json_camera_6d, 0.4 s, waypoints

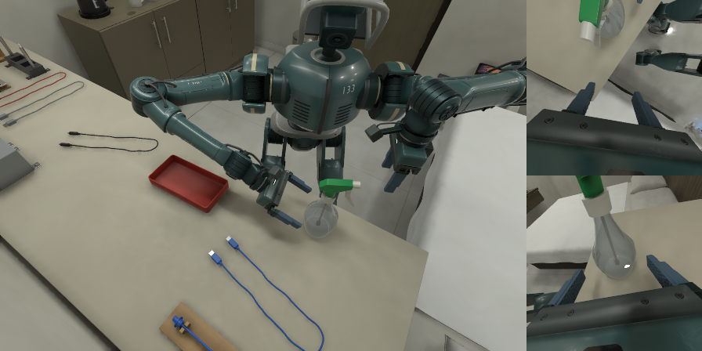R 106 84 742, 82 53 21, -33 74 -59, 110. L 299 -1 641, -3 63 78, 21 -76 62, 66. Base. Camera 704, 3 -63 -77
{"right": {"position": [0.106, 0.084, 0.742], "rotation": [0.466, -0.420, -0.779, -0.326, 0.737, -0.592], "gripper": 0.110}, "left": {"position": [0.299, -0.001, 0.641], "rotation": [-0.978, -0.179, 0.108, 0.207, -0.756, 0.621], "gripper": 0.066}, "base": [0.000, 0.000, 0.000]}

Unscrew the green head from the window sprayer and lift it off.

{"right": {"position": [0.153, 0.125, 0.762], "rotation": [0.470, -0.427, -0.773, -0.325, 0.730, -0.601], "gripper": 0.110}, "left": {"position": [0.232, -0.026, 0.590], "rotation": [-0.978, -0.179, 0.109, 0.207, -0.756, 0.622], "gripper": 0.066}, "base": [0.000, 0.000, 0.000]}
